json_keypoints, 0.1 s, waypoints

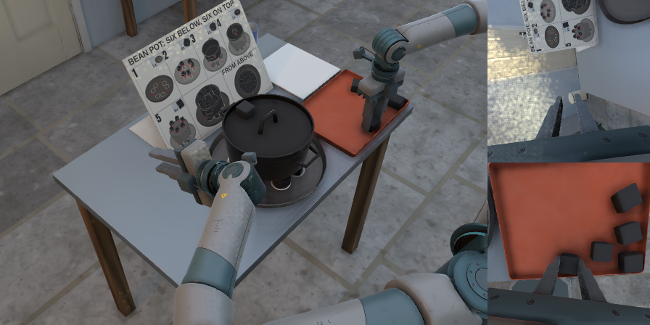R 520 -283 25, -1 0 -100, -21 -98 0, 37. L 703 331 228, 91 0 -41, -41 0 -91, 28. Base. Camera 72 769 1040, 45 -50 -74, -75 -67 0
{"right": {"points": [520.8, -282.7, 144.8, 526.1, -254.9, 24.8, 514.2, -310.5, 24.9]}, "left": {"points": [593.3, 331.2, 276.6, 693.2, 330.9, 206.0, 712.6, 330.9, 249.6]}, "base": [0.0, 0.0, 0.000]}

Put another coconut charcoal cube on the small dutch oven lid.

{"right": {"points": [521.0, -282.5, 156.5, 525.3, -259.5, 36.4, 515.4, -305.5, 36.5]}, "left": {"points": [593.0, 331.2, 275.9, 693.4, 331.1, 205.9, 712.5, 331.1, 249.5]}, "base": [0.4, -0.1, 0.000]}
